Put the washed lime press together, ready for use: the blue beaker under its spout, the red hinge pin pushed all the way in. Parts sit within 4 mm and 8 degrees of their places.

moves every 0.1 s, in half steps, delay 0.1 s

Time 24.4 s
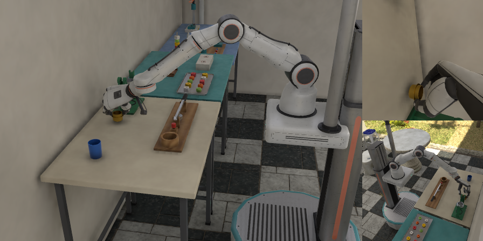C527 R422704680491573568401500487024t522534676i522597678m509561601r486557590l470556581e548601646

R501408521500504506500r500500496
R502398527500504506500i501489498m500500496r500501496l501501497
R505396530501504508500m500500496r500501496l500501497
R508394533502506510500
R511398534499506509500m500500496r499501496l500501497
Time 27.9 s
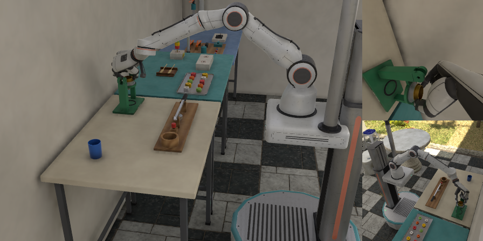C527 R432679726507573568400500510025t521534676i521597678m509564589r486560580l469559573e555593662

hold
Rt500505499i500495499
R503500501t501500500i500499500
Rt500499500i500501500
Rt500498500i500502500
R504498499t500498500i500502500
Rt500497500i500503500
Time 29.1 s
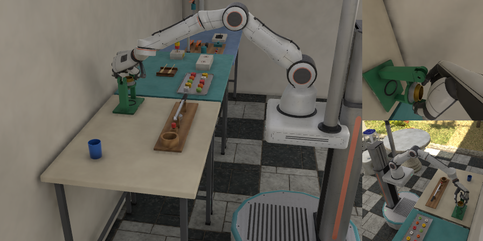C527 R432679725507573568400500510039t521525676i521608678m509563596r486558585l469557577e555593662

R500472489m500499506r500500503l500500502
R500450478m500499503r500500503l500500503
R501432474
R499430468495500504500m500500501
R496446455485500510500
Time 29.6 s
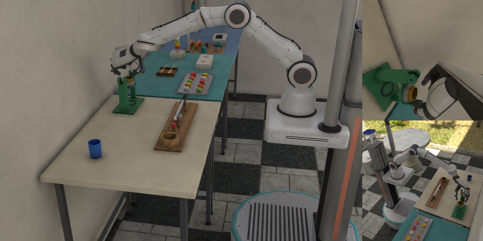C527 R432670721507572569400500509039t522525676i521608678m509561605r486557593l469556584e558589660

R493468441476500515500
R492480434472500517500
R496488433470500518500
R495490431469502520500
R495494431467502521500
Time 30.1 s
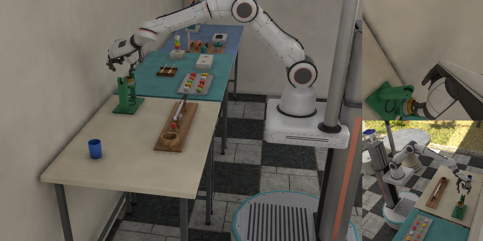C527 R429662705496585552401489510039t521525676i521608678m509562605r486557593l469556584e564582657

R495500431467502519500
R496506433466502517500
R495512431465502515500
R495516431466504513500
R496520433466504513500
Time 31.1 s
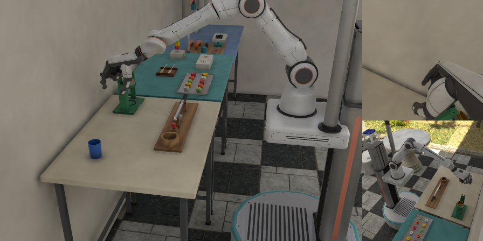C527 R424670663470595495409473531039t521525676i521608678m509562605r486557593l469556584e568578652

R497530430465508509500
R497530430467508508500
R497532430467510508500
R497530429467510508500
R497536429466510506500
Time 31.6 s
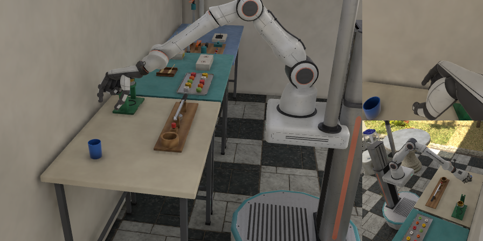C527 R421678643461587468414479547039t521525676i521609678m509562605r486557593l469556584e565580649

R495534429466512506500
R497536430466512506500
R499536430466512506500
R499538434468512506500
R500534444472512506500
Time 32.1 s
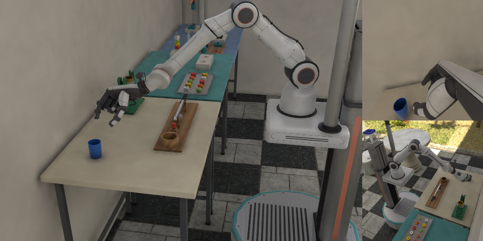C527 R419688622452570447421492561039t521525676i521608678m509562605r486557593l469556584e559586643

R502526461481510505500
R503516475486506503500
R502506489
hold
R503496501500500500500
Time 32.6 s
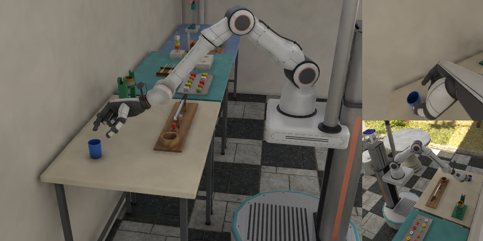C527 R418694611446559440426500567039t521525676i521608678m509562605r486557593l469556584e556591639

hold
hold
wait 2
R501496504
hold
hold
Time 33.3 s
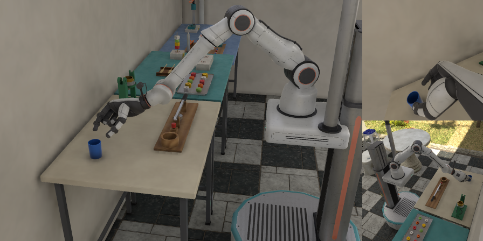C527 R418694611446559440426500567039t521525676i521608678m509562605r486557593l469556584e556591639

R497514493t500499500
R491530482t500495500i500505500
R486538475
R485536476
R486532480
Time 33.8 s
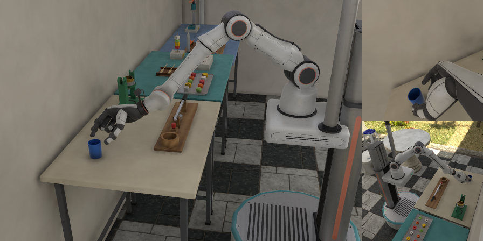C527 R416700607446559440426500567045t521521676i521613678m509562605r486557593l469556584e552596637

R491524486
R496510495
hold
R503496501
hold
Rt500505500i500497500
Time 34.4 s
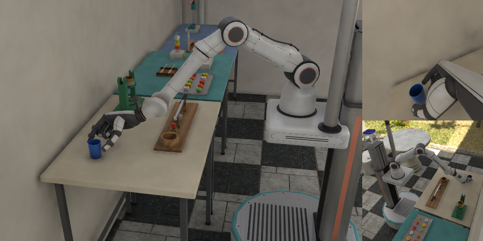C527 R414705605446559440426500567046t521520676i521613678m509562605r486557593l469556584e549601635

R502498499t500507500i500495500
Ri500495500
Rt500504500i500495500
Rt500503500i500494500
Rt500503500
Rt500504500i500494500
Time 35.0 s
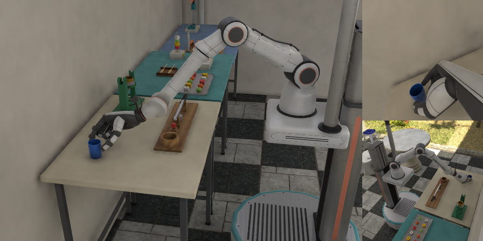C527 R413705604446559440426500567035t521527676i521606678m509562605r486557593l469556584e549601635

Rt500504500i500494500
Rt500504500i500494500
Rt500504500i500494500
Ri500494500
Rt500501500i500496499
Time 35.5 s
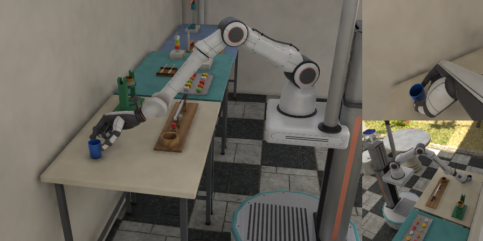C527 R413705604446559440426500567026t521532677i521599679m509562605r486557593l469556584e549601635

Rt501506499i501493498m500500497r500500498l501500498
R503494501t501511498i501490497m500499495r500500496l501501496
R505476509497502499500i501490498r500500496
R508458522497506499500t501512498i501489498m500500495r500500496l501501496
R517464556498516501500m500500495r500500496l501501497
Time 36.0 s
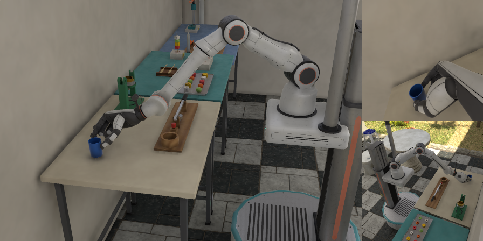C527 R414702606445559440427501568025t521533676i521597678m509561601r486557590l470557580e550600635

R527484584496522500500r500501496l501501497
R534494601496526500500m500500496r500501496l500501497
R536494602496528500500m500500496r500501496l500500497
R537496599498528501500m500500496r499501496l500501497
R537496599498530501500m500501496r499501496l500501497
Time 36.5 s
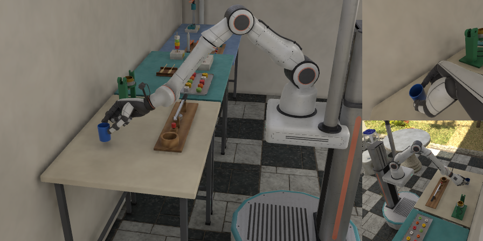C527 R421698629433557452444504583025t521533677i521596678m509561594r486558584l470558575e555591640

R538498601498530501500
R537496599500530500500m500502498r500502498
R539498598500530500500
R539498598502532499500m500502498r500502499l500500499
R542500600502532499500
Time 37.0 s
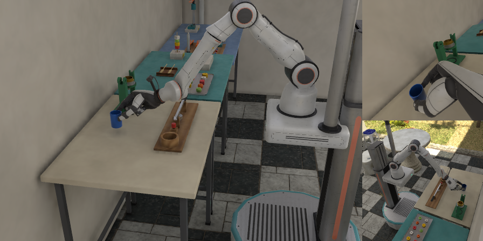C527 R431697657422556471468505595026t521533677i521596678m509563590r486560580l469559573e560586645

R540498596502532499500
R541498598502532499500
R540498596502532499500
R542500595504532499500
R542498595504534499500
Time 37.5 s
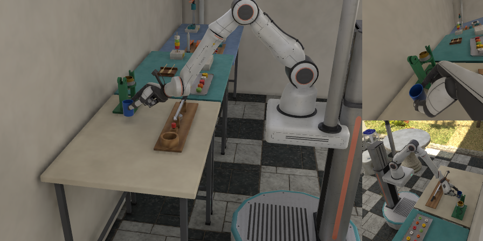C527 R441697684418557495496504600026t521533677i521596678m509564588r486561580l469559572e562584650

R544498595504534499500
R543500593502534499500
R534504590501530497500
R519508585503526497500
R494512570501516497500
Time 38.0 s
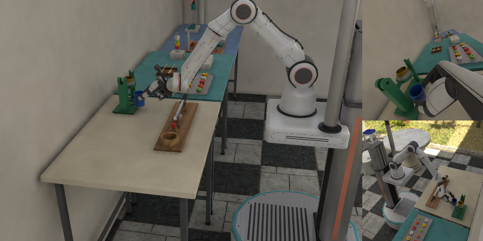C527 R451698710421558519524502597026t521533677i521596678m509564588r486561580l469559572e562584656

R471514558502508499500
R461510545
R460508530
R460502519
R461500515
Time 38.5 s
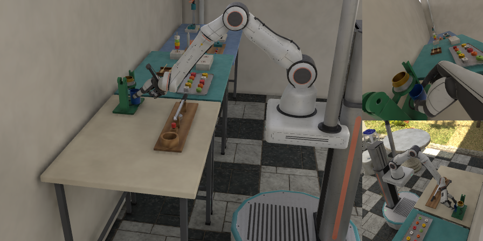C527 R442701723422558523529501596026t521533677i521596678m509564588r486561580l469559572e555593661

R466498511
R476498509
R489496504
hold
hold
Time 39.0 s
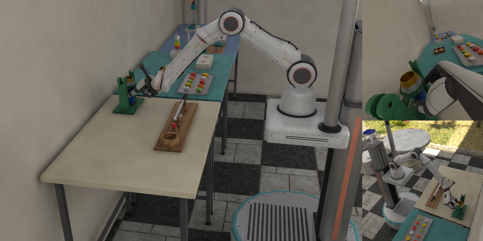C527 R435701726422558524530501596026t521533677i521596678m509564588r486561580l469559572e552598662

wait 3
R500500500
Rt500512498
R502498499
hold
hold
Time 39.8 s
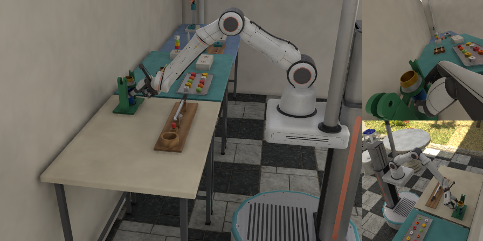C527 R435701726422558524530501596026t521533677i521597678m509564588r486561580l469559572e552598662

R503500497498500501500
R505500496496502501500
R503500497
R502502499
hold
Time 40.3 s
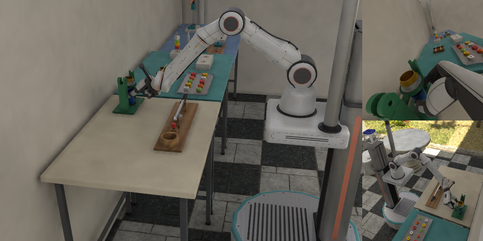C527 R435701725422558523530502595026t521533677i521597678m509564588r486561580l469559572e552598662

hold
hold
Rt500509498i501492498
R503500501498500501500t500503500i500497500
Rt500499500i500501500
Rt500499500i500501500
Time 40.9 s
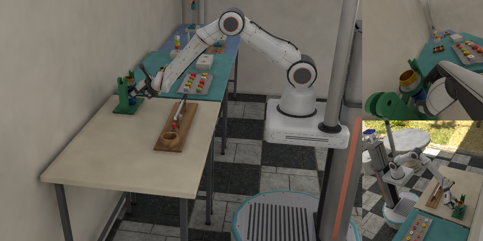C527 R435702725422558523530503595026t520533677i521597678m509564588r486561580l469559572e552598662

R502502499t500498500i500502500
Rt500498500i500503500
Rt500495500i500507500m500499503r500499502l500499502
Rt501496500m500499508r500496505
Rt501498500m500499508r500498508l501497507
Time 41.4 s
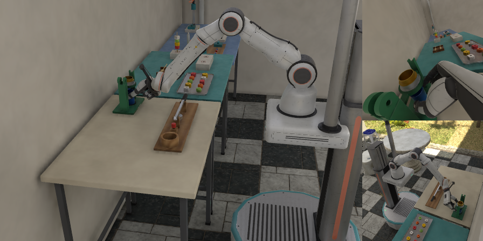C527 R435702725422558523530503595032t520529677i521601678m509564589r486560580l469559572e552598662

Rm499500509r500499506l501499504
R508496499m499500508r500500504l501498508
R525494493m500499507r500500503
R546492487i500499500m500499505r500500503l501499506
R561490481r500500503
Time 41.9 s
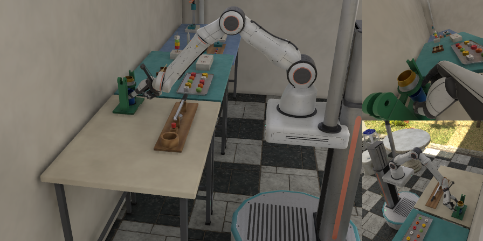C527 R438702724422558523530503595036t521527677i521606678m509563603r486557589l469556582e553596662

R567484479r500500503
R569470478r500500503
R563462480
R550462485
R533472492
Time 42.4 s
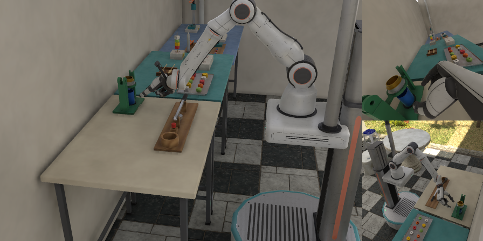C527 R455696719422558523530503595035t521527677i521605678m509562605r486558593l470556585e563584659

R516486496
hold
hold
hold
Ri500501500m500500501
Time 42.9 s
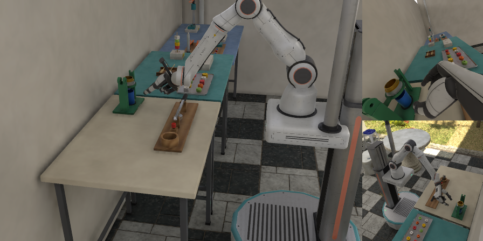C527 R459693718422558523530503595035t521527677i521605678m509562605r486558594l470556585e567580658

Rt500494501i501509502m499500510
Rt500480502i503522502m498510537
Rt500467500i507533500m497546564
Rt500465497i510531497m499578560
Rt500475496i509518497m501569533
Ri506510498m504544508
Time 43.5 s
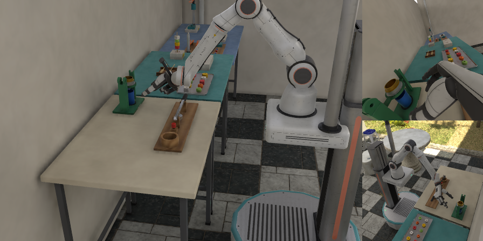C527 R459693718422558523530503595103t521497678i528639679m505602670r486558594l470556585e567580658

Rm502519500
Rt500499500m501509500
hold
hold
hold
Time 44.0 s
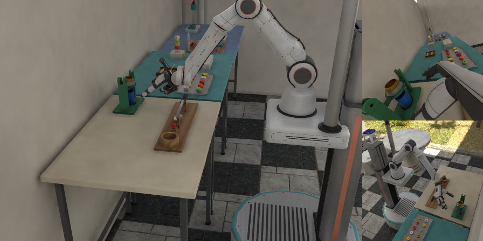C527 R459693718422558523530503595136t521484675i534649677m509649678r486558594l470556585e567580658

hold
R505494496500492496500t500508502i500495501m500498500
R507492491500484489500t500513502i500490501m500493500
R513490484501480485500t500516501i500486501m500489500
R518490480502476482500t500512500i500488500m500489500
R519488478504470482500t500509500i500489500m500488500
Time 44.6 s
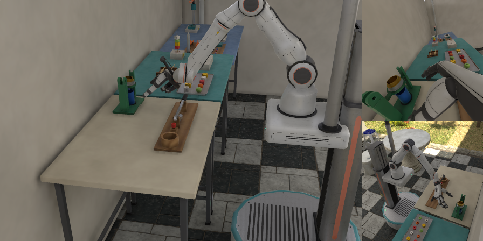C527 R461692715424564516521501598122t521497677i534638678m509642678r486558594l470556585e571577658

R521488475504470482500t500511500i500489500m500488500
R522490474504470482500t500513500i500489500m500488500
R522490474504470482500t500511500i500489500m500488500
R522490474506470481500t500510500i500489500m500488500
R522490474506468481500t500509500i500489500m500488500
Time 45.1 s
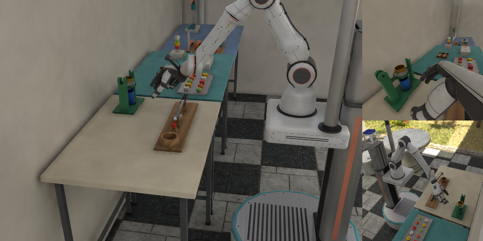C527 R467690707435576499493495600086t521514677i534620678m509624678r486558594l470556585e581570658

R522490474506470483500t500509500i500488500m500488500
R522490474507470485500t500509500i500488500m500488500
R522490474507468485500t500509500i500487500m500488500
R523490476507468485500t500509500i500487500m500488500
R522490474508468486500t500510500i500494500m500488500
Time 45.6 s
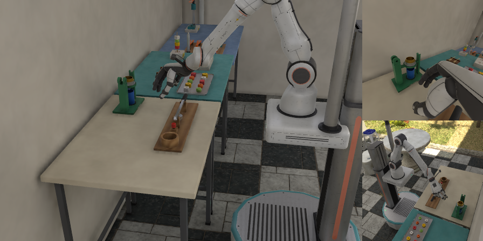C527 R473689699451586488463492592054t521528677i534601678m509604678r486558594l470556585e590566657

R524492474508470486500t500510500i500495500m500494500
R522492474508470486500t500504500m500496500
R521490475508468486500t500504500
R523492476510468486500t500503499i500497499m500497499r500500499l500500499
R525492476510468488500t500502500i500499500m500499500r500499500l501500500
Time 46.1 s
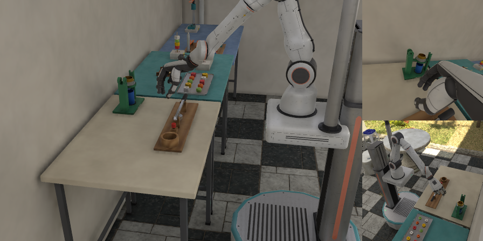C527 R480687692467593483436491576033t521538677i534592678m509593678r486558594l470556585e597563656

R524492474508468488500t500501500
R522492474508468488500i500501500
R522492474508468488500
R523492476508468488500
R523492476510468488500
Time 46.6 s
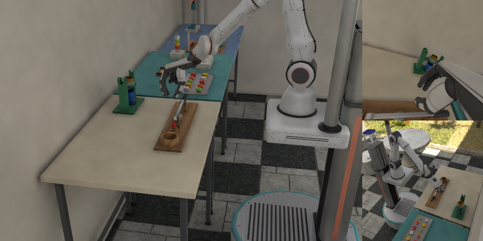C527 R487686685483597485415493552030t521540677i534592678m509592678r486557594l470556585e603561655

R523492476511468489500
R524492478509468490500
R523492481507470491500
R518494487505478492500
R512496493504486494500
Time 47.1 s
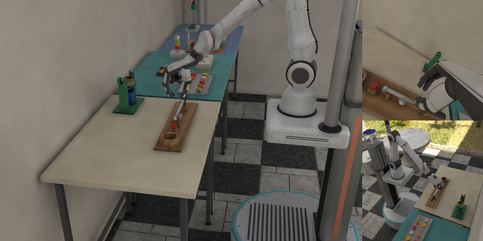C527 R494685679496600493403498524030t521540677i534592678m509592678r486557594l470556585e607560653

R507498497501492497500
hold
hold
R500498500
hold
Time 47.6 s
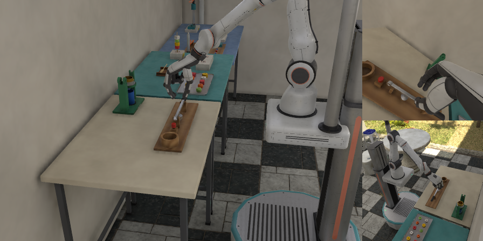C527 R496684678499600494401500517030t521540677i534592678m509592678r486557594l470556585e608560653

R502502499
R504522499
R506542498500502500500
R506554498
R506554498
R506546500
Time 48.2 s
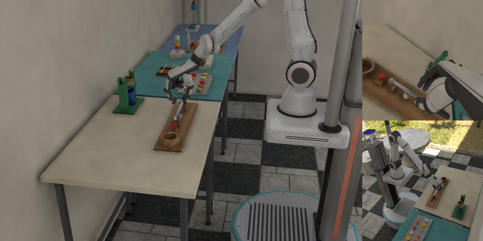C527 R497692678499600494402501518030t521540677i534592678m509592678r486557594l470556585e603561655

R504536500502502499500
R502520499
hold
hold
hold
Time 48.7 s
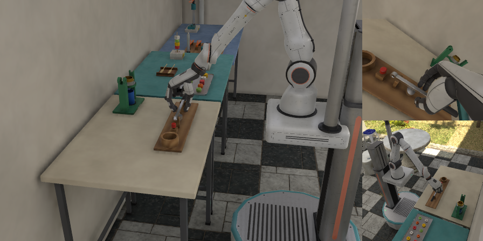C527 R497701678500600495402501519030t521540677i534592678m509592678r486557594l470556585e598563656

hold
R502498499499500503500t500506500i500495500m500494500
R500498500
R500498500t500506500m500494500
Rt500505500i500495500m500494500
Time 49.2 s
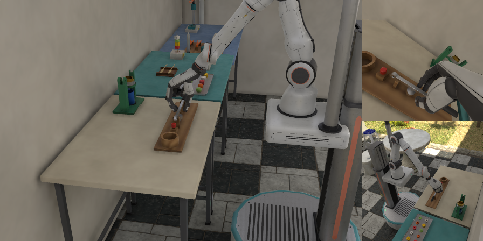C527 R497701678499600494402500518022t521545677i534588678m509588678r486557594l470556585e598563656

Rt500505500i500495500m500494500
Rt500505500i500495500m500494500
Rt500505500i500495500m500498500
Rt500501499i500495500m500500499
Rt500500499i500495500
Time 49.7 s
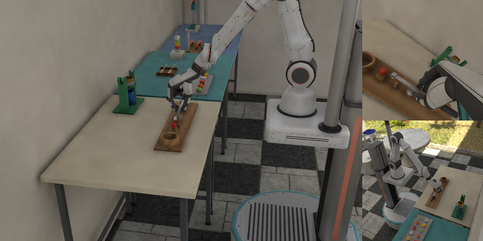C527 R497700678499600494402500518010t522550677i534582678m509581679r486557594l470556585e598563656

Rt501513496i499495498m500493497r500501499l500500499
Rt502525492i497491496m500488495r500500496l500500496
Rt503534487i497487494m499484493
Ri497486494r500500496l501501496
R502494499t503531488r500500496l501501496
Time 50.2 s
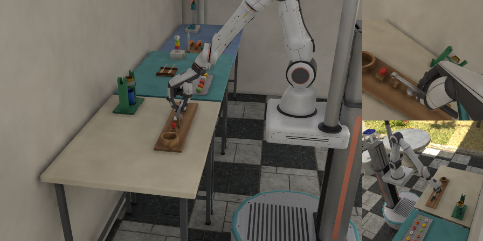C527 R497701678499600494402500519006t522553676i533580678m509580678r486557590l470556582e598563656

R502488499r500500496
R500482500r500501496l500501497
R500478500r499501496l500501497
R500474500501498502500
R499470503m499484492r499501496l500501497
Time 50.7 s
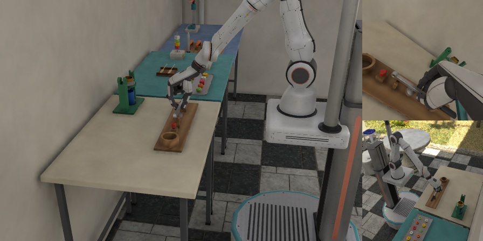C527 R497698677499600494402500519006t521553676i534580678m509580678r486557585l470557576e600562656

R490468508
R476468515498500501500
R456466531496500501500t503530488r500502498l500501498
R442466543494500502500
R439468549494500502500
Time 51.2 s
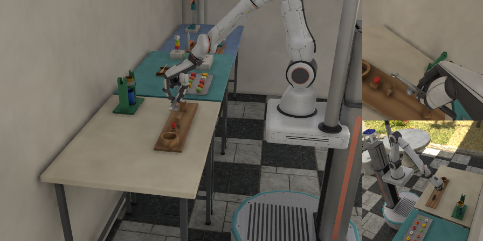C527 R491689681498600493402499518006t522553676i534580678m509580678r486558581l469559573e601562656

R440468550r499502499
R444470549497502503500
R443470547
R447470546499500503500
R448470543
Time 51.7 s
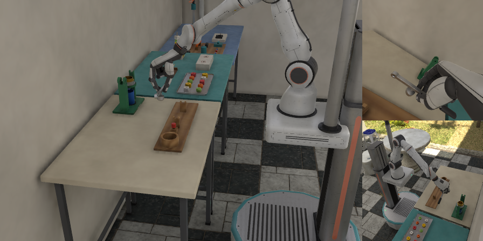C527 R474682694497599489402499518006t521553676i534580678m509580678r485561579l469559572e590567663

R452472544
R452474544501500502500
R454474543
R455474540503500501500
R457474540
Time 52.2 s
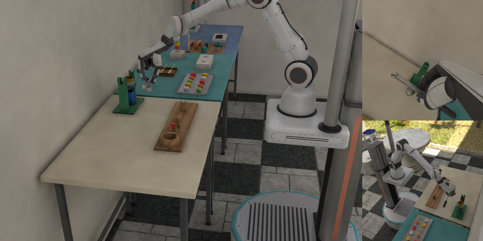C527 R460675706498599488402500517006t521553676i534580678m509580678r485561579l469559572e580573670

R459476539503502501500
R461478538504502500500
R460478536504502500500
R462478536504502500500
R464478535505502502500
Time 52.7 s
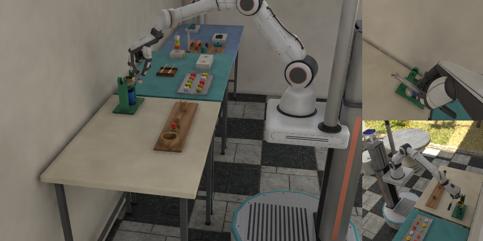C527 R448670717499600490402500518006t522553676i534580678m509580678r485561579l469559572e571582675

R466478534505504502500
R468480534505504502500
R469480531505502502500
R471480530505504502500
R473482530505504502500
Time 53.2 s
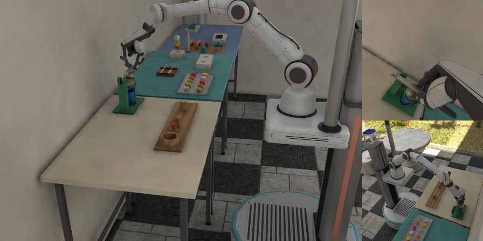C527 R439665727498600494402499521006t522553676i534580678m509580678r485561579l469559572e564591680

R476488528505504502500m499483491
R486506518
R493520509503502501500
R499518503
hold
